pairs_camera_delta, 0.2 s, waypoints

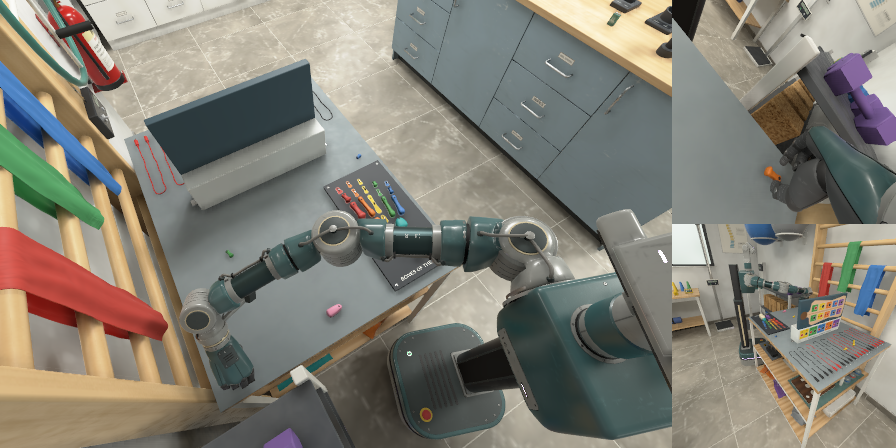R -226 358 791, -12 60 79, 64 66 -40, 13, tips 15 27 124, 15 66 125, 7 44 74, -10 40 66, -21 39 59. Base. Camera 1692, -2 -48 -88

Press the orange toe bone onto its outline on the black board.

position x=+3 y=+3 z=+11 rotation rx=-0.1 ry=-0.7 rz=+0.0 grip=+1 thumb thumb_x=+0 thumb_y=+0 thumb_z=+0 index index_x=+0 index_y=+0 index_z=+0 middle middle_x=+0 middle_y=+0 middle_z=+0 ring ring_x=+0 ring_y=+0 ring_z=+0 little little_x=+0 little_y=+0 little_z=+0 | base forward=+0 left=+0 turn_left=+0.0
